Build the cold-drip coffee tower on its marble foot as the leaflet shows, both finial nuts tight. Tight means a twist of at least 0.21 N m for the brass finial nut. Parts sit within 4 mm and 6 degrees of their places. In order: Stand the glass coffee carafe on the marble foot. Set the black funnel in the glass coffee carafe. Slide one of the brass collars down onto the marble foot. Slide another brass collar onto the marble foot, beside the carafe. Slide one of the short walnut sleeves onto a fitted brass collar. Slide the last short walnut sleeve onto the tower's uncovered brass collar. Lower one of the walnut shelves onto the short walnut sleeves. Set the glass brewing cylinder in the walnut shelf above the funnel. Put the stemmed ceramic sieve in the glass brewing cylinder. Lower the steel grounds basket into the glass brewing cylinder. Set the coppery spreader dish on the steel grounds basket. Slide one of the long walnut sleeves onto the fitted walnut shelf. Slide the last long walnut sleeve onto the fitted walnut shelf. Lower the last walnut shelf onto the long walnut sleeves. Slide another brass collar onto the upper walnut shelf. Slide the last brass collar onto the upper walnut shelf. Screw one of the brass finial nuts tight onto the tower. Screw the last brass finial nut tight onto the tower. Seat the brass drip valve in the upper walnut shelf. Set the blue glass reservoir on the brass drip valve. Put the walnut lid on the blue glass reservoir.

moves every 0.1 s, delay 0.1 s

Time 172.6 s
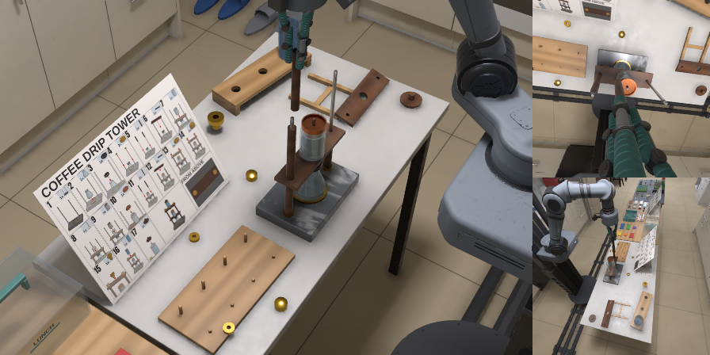C548 R518737540500600499469501595016e575667530

R524474533
R521477529
R515484522
R508490514
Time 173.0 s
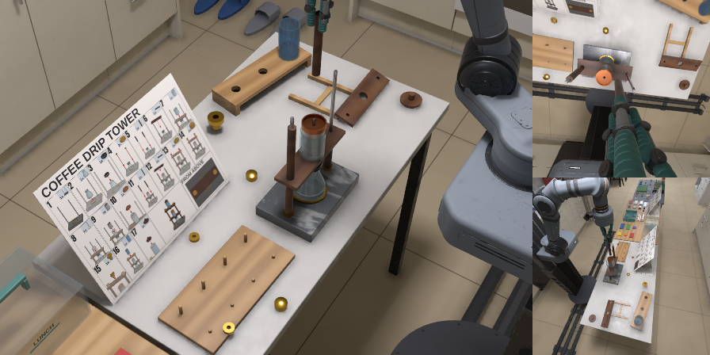C548 R528726554500600499469501595016e582665534

R503496506
hold
hold
hold
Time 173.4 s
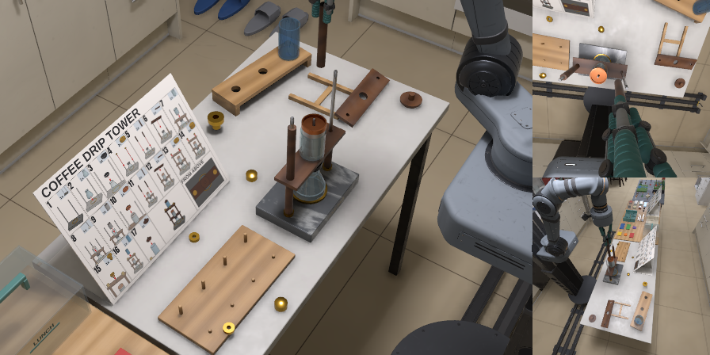C548 R529724556501600500469501595016e582665535

R504501502
R508503503500500501500
R515505504e518498503
R519506505
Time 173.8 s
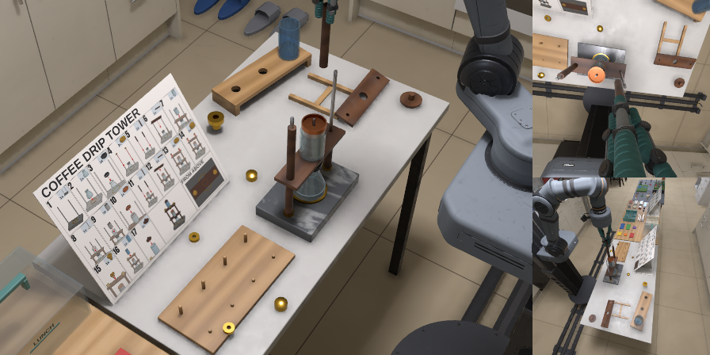C548 R532725557500600500469500595016e585665535

R517505505
R511504504500500500500
R504506502
R500507500
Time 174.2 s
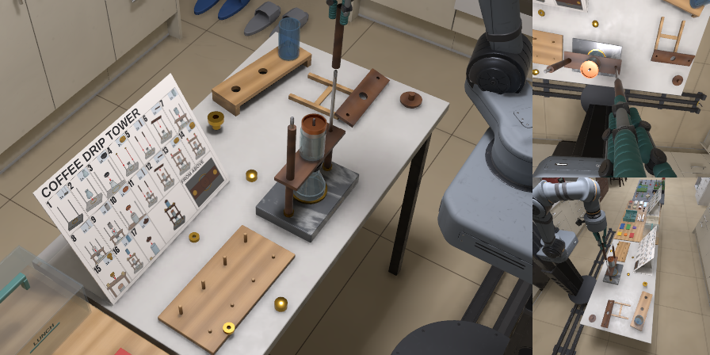C548 R538728559499600500469500595016e592664536

R500507500
R500506500
R500506500
R500507500
